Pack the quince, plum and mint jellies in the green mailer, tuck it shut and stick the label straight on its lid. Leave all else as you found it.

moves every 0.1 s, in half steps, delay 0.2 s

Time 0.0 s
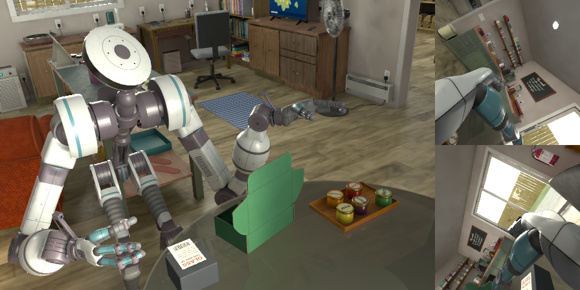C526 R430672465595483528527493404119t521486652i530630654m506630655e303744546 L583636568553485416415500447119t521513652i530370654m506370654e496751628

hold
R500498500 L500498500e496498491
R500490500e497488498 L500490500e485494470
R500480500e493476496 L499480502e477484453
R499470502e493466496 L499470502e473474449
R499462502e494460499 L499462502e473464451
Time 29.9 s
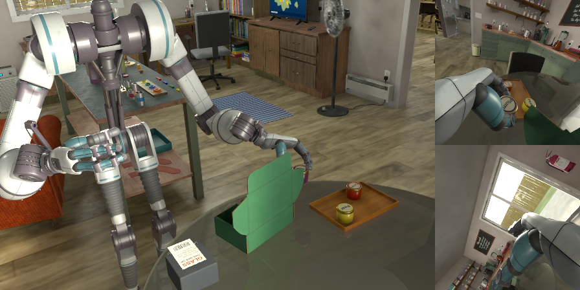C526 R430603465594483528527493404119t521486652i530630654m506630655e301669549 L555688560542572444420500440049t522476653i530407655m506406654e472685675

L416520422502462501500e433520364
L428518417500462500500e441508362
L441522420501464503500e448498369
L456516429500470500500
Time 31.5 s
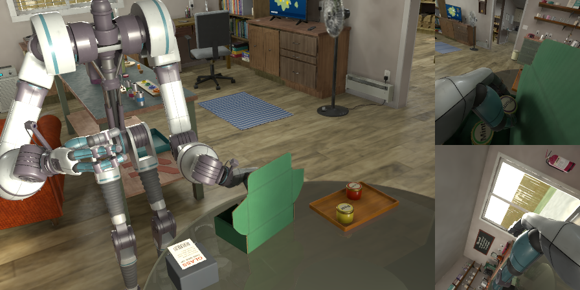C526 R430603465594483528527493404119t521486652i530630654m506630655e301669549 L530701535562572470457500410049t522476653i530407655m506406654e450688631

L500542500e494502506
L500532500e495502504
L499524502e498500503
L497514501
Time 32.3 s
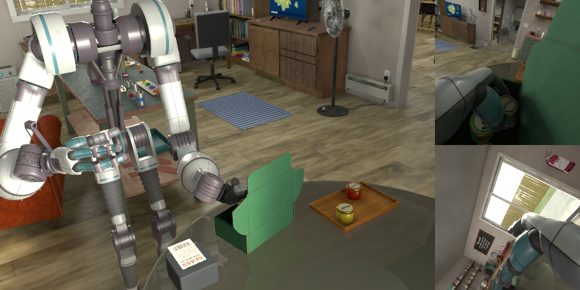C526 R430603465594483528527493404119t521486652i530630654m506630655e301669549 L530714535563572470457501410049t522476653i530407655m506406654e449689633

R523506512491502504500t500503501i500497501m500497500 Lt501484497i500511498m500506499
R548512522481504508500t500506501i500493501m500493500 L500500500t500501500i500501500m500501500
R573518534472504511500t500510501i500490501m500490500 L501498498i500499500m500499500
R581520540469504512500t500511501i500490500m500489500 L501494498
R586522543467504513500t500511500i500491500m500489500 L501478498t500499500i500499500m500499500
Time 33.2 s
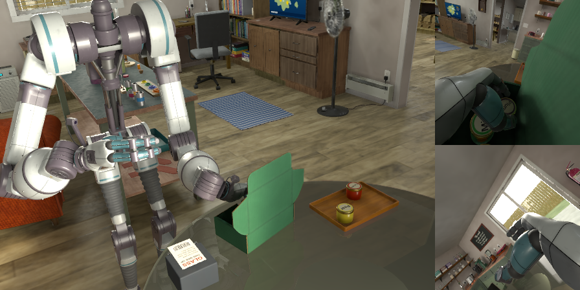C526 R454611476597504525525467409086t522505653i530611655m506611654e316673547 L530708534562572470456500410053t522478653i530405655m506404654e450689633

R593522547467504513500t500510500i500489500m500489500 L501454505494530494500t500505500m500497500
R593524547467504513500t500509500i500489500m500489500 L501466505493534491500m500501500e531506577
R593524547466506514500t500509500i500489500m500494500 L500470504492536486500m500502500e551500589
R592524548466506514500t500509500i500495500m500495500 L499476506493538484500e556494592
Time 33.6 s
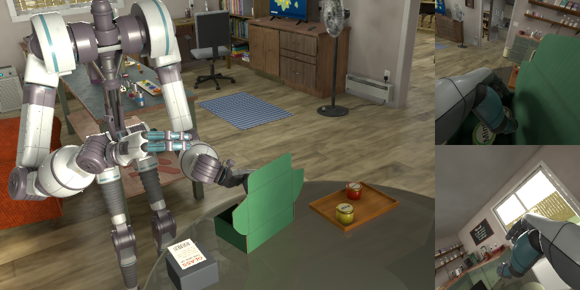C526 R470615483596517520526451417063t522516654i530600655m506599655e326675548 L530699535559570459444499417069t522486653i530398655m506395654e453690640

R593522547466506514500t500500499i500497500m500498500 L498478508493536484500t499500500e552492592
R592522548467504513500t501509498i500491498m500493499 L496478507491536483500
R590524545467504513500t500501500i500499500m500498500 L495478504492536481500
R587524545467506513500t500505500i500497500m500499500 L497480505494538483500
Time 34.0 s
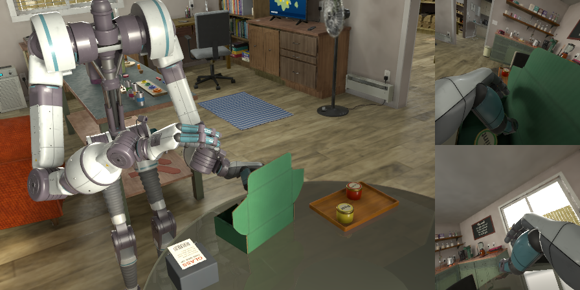C526 R491621493594531510529433431046t522524653i530590655m506591654e345679551 L529693535552561441423503436069t522487653i530398655m506397654e465689661

R585524544466506514500t499499501i500504501 L497478505497538486500
R585526544466506514500 L496480507497538489500e564466580
R582526542467504513500 L496478507498538492500e570460575
R578528540467504513500t500499500 L497480505500538496500e574454570
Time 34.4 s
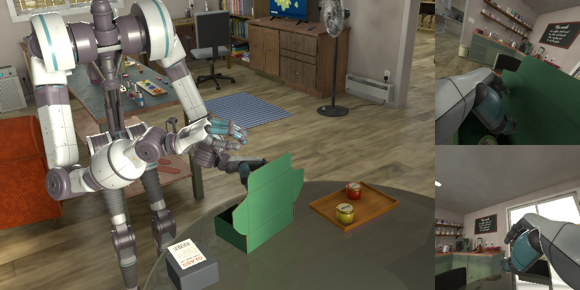C526 R509627502591541498534422447040t522528653i530588655m506589654e359679555 L528688535541554427410510457069t521487653i530398655m506397654e476684677

R573530537466506514500 L497478505502538501500
R565528535467506513500 L498476503501538505500
R554530530467506513500 L498478503504540509500
R539528524472504511500 L498478503503540511500e594424550
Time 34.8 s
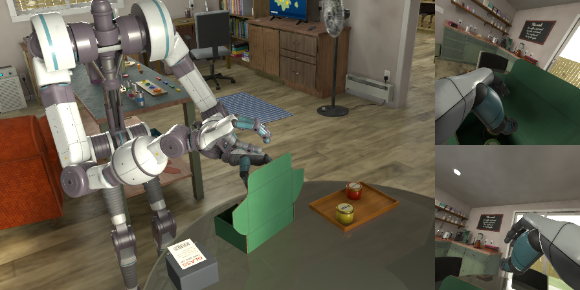C526 R524633509587547484540415465042t521527653i530589655m506589654e371679560 L526683536522554419402513482069t521487653i530398655m506397654e490675690

R526522515476504509500 L501476503503538511500e595416543
R515518509484502507500 L501478503502534513500e586418535
R509512505488502504500 L502480501502528513500e572426527
R503508502 L502486501501522510500e554440519
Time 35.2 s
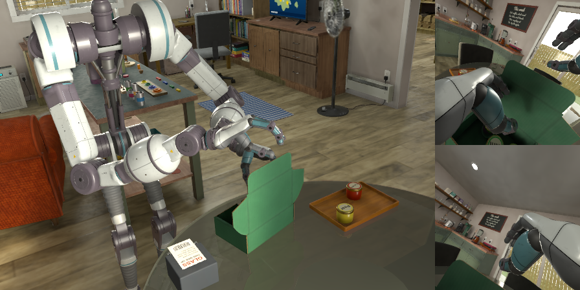C526 R532638512582550472546413480042t521527653i530589655m506589654e375679562 L524680536497556418400506508069t521487653i530398655m506397654e507660698

L504490500501514505500e538458511
L504494500501508503500e522476506
L502500501
hold
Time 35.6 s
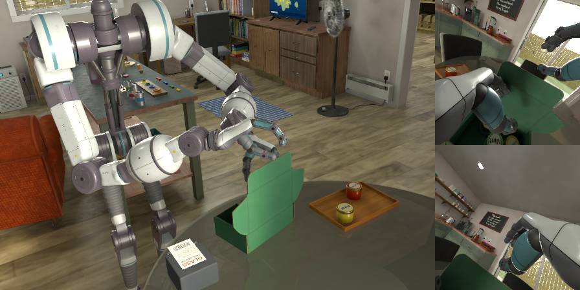C526 R532639513581550470547413483042t521527653i530589655m506589654e375679562 L524677537483556419402500521069t521487653i530398655m506397654e515651701

hold
hold
R499516497 L508502491t500496500i500504500m500503500
R500528496 L515502483t500493500i500507500m500507500
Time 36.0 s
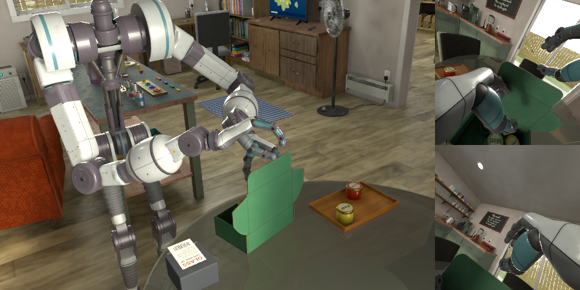C526 R532639513581550470547413483042t521527653i530589655m506589654e375679562 L524677537482556420402500522069t521487653i530398655m506397654e516651701

R499530497 L517500480t500490500i500510500m500510500
R500518500 L513500482t500490500i500505500m500510500
R498514503498500499500 L513498487t500497500i500505500m500505500
R495512504498500496500 L512500488t500498500i500504500m500504500e507498488
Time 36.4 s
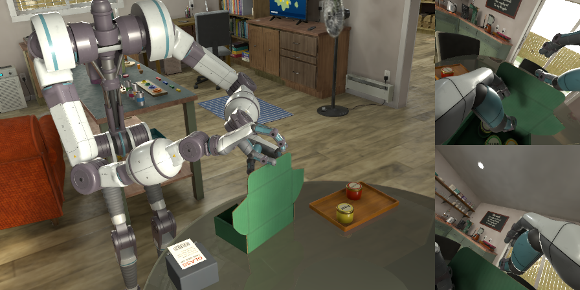C526 R532644512582550470547413483042t521527653i530589655m506589654e373680563 L527677533482556420402500522050t521477653i530407655m506407654e516651698

R493514508499500495500 L513500487t500498500m500502500e509496489
R491516507498500492500 L511502490t501494499i500504499m500502499
R491518507497500489500t501494501 L498508511t501484497i500510498m500504499
R491520507496500488500t502491501 L487516534t501480496i500512497m500505499
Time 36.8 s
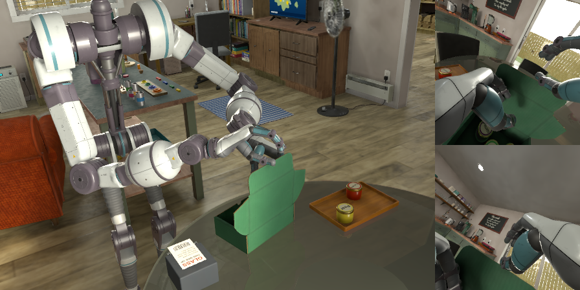C526 R531645513583546469543411485036t520533652i530589655m506589654e372681565 L529677531482556419402500522041t521474653i530412654m506413654e517651696

R492524509494500487500t502488502 L491518562t499504501i500496501m500497502e491478562
R492530509495500485500t501484502 L508512580e498458578
R493536508495500485500t501481502 L533508585m500495501e505438585
R496544507497500486500t502476503 L551506582t500505501e508430580
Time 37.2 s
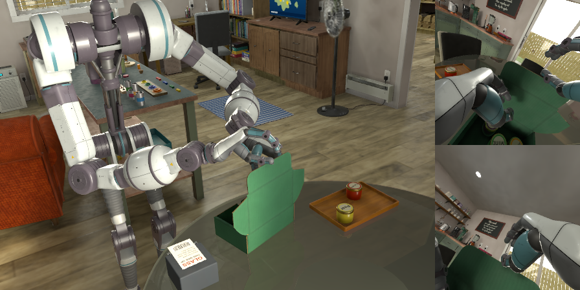C526 R528646515587537468535407488029t521540651i530589655m506589654e369683568 L527680542482557420402500522035t521468652i530414654m506412655e516647706

R501558503497500489500t502472503 L569506576e512426570
R505572499t502468504 L575510569e511432560
R505566499499502495500t502470502 L583502557e513436545
R503544499t501483500 L582498547e514444532
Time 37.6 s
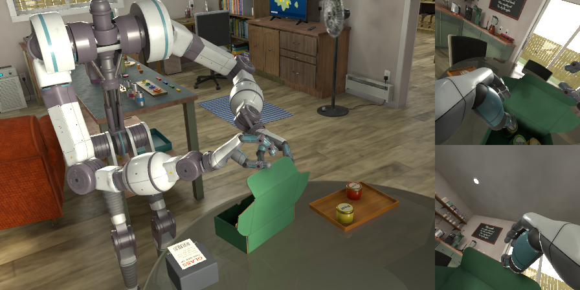C526 R527655516589531468530405490045t522524653i530589655m506589654e366685572 L539681559482557420402499522042t521474653i530411655m506411654e517633721

R498540503t501492500 L570502535e513458517
R499532502t500497500 L554506523e512472507
R500520500t499501500 L534500509e508484502
Rt499502500 Le502496501
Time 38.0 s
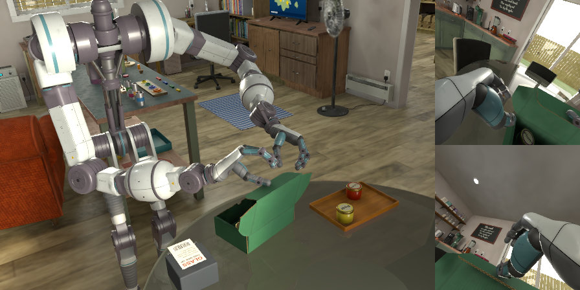C526 R527661517590529467527404491055t523514654i530589655m506589654e366685574 L553681566482556419402500522042t521473653i530411655m506411654e520624725

Rt498503500
Rt498503500
Rt498503500
Rt498503500
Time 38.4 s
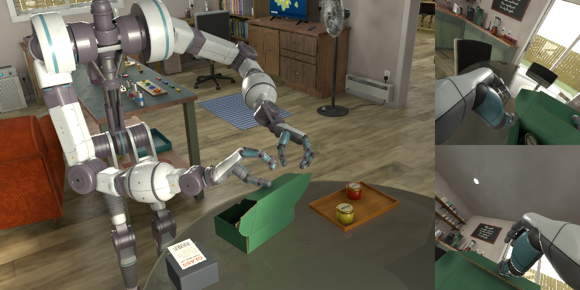C526 R527663517590529467528404490048t522521654i530589655m506589654e366685575 L555681566482556419402500522042t521473653i530411655m506411654e521623725

hold
Rt499501500
Rt499500500
hold
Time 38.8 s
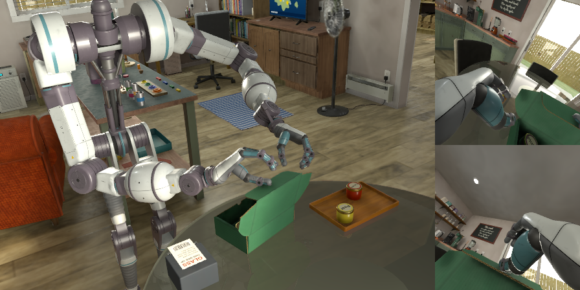C526 R527663517590529467528404490042t521526653i530589655m506589654e366685575 L555681566482556419402500522042t521473653i530411655m506411654e521623725

R501496498 L503502499
R501472498 L507502500498500499500
R498446499500498500500 L514504499
R486426492499498502500 L517504499495500497500
R471424482502498504500 L519502495492498498500
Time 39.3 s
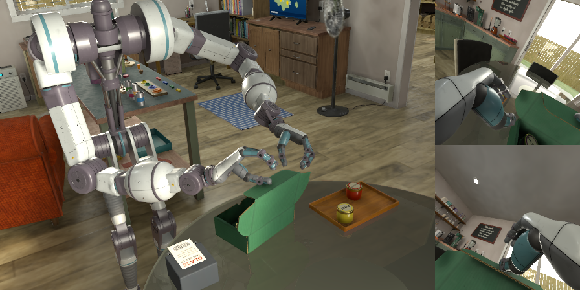C526 R527661516590529467528404490042t521527653i530589655m506589654e366685574 L556681566482556419402500522042t521473653i530411655m506411654e521624725

R456430469511498502500t500501500 L520504494490496497500
R448444462519500500500 L523500488489494496500
R448460455526502499500 L523502486487492494500
R453470458531502500500 L524504487485492493500
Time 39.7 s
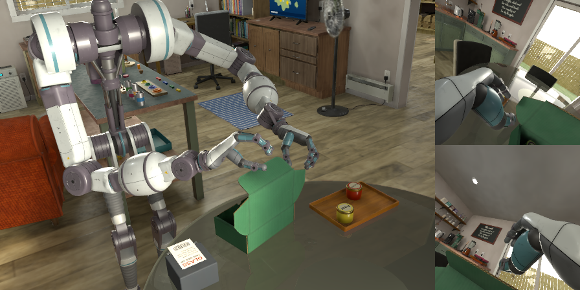C526 R521645513590532470529405486042t521526653i530589655m506589654e361684567 L560682565484552416402503520042t521473653i530411655m506411654e516632724

R460482457533500499500 L524504487485492493500
R466492456534494497500 L523504486487492494500e456566476
R470504449535490500500 L522502483488492497500e461560472
R472514446534486502500 L523504481489490498500e465556469
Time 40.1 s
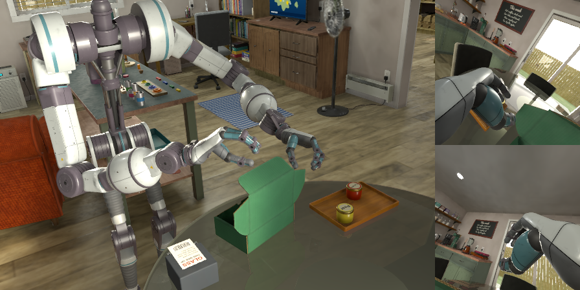C526 R512640505590538477529410466042t521527653i530589655m506589654e357684565 L565682562491544411402509515042t521473653i530411655m506411654e507646720

R476526446536484503500 L522504483492490498500e472548469
R479534445535482505500 L522504483494492499500
R483536448534486506500 L522502483497492501500
R484540449534490509500 L523502481498492503500
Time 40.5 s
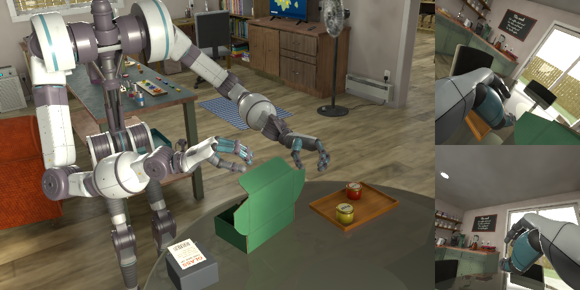C526 R507642496591541493533419451042t521527653i530589655m506589654e349679552 L569682559496539408401511509042t521473653i530411655m506411654e502654716

R487550455536496510500 L522504483502492504500
R488550453534502509500 L521502485504494505500
R490550459532510510500 L519500484506494506500
R491548464530516509500 L519500484508494507500
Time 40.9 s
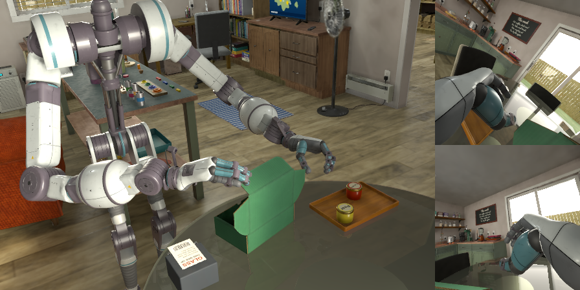C526 R503652485589545512541438433042t521527653i530589655m506589654e341670537 L575683554500538408400509503042t521473653i530411655m506411654e504657709

R492550470530522509500 L516502484509494508500
R492548470528526508500 L515500486510494506500
R492546474526530507500 L512504488510494506500
R492544479526532507500e573540604 L512502488510496506500e538470488
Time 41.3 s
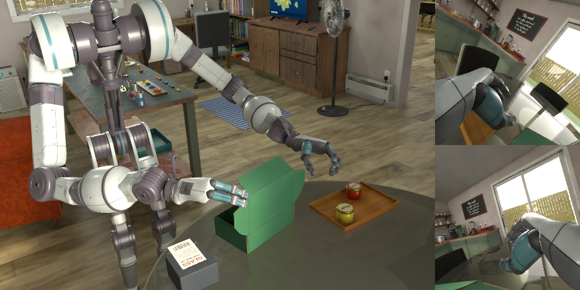C526 R501661478588547512535456417042t521527653i530589655m506589654e350678551 L578683551502543410400504500042t521473653i530411655m506411654e510653706

R491544480525534506500e566528591 L510502492509496505500e537470489
R491540480523534504500e560518578 L510498492507498504500e528476491
R490544485523534504500e556514573 L506502494505498503500
R489542487524532503500e555510568 L506500494503498502500
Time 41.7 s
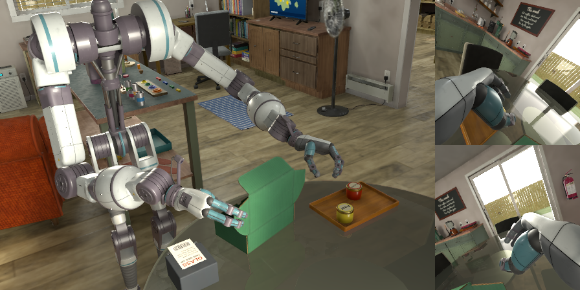C526 R499670473588548503518473405042t521527653i530589655m506589654e362684568 L581683549503548412400501497042t521473653i530411655m506411654e516648704

R489542487524532503500e551506559
R488540488525530501500e543504549 L501500498
R491534492521526501500e532500536
R491524495513518501500e522500525
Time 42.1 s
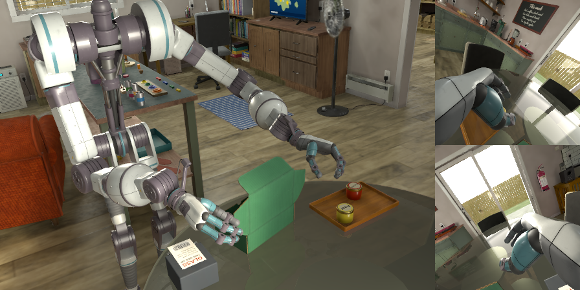C526 R497679470587550493497491400042t521527653i530589655m506589654e371685579 L581684549504550413400499496042t521473653i530411655m506411654e517648703

R495512497506510501500e512500514 L500500500
Re506500506
R500500500
hold
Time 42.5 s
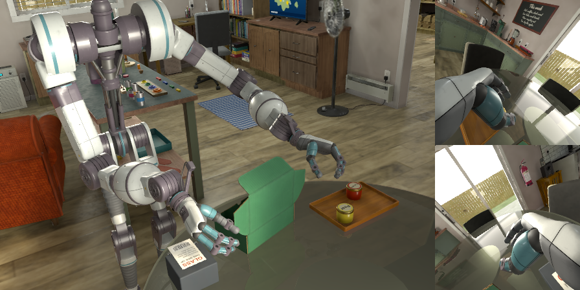C526 R496683469586550488487500401042t521527653i530589655m506589654e374686582 L581684548504550414400500496042t521473653i530411655m506411654e517648703

hold
hold
R503498523e487504506 L475498494
R503496546e475510511 L451496492
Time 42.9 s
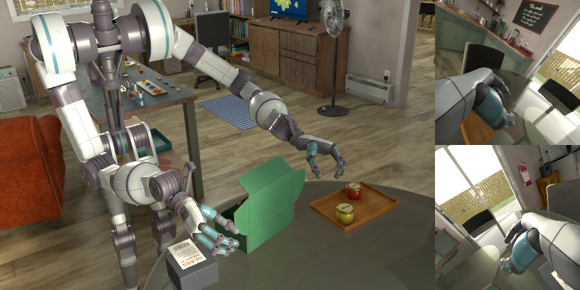C526 R496683469586550488487499401042t521527653i530589655m506589654e374685582 L581684548504550413400500496042t521473653i530411655m506411654e517648703

R497496559e462512512 L439496496
R489494554e455512505 L445496506
R485494552e449510500 L450494514
R487498553t502497500e448510497 L448498517
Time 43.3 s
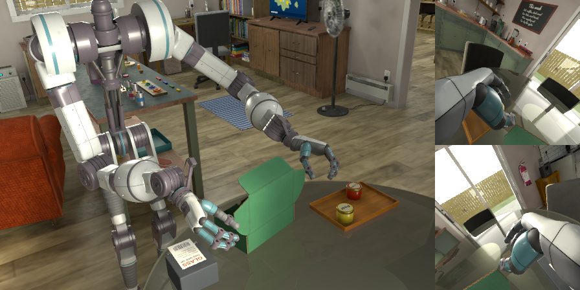C526 R496683477585551488486499401041t521527653i530589655m506589654e367687584 L573683548504550414400500495041t521472653i530411655m506411654e513651704

R497498556t503492501e455506497 L444496511t503508501
R505498557501496498500t504489501e462504489 L442496503500502500500t504511501
R514496546497486498500t504489501e451496454 L452498494499510497500t504510501
R519496530494476499500e434484409 L467498489499522495500t503507501
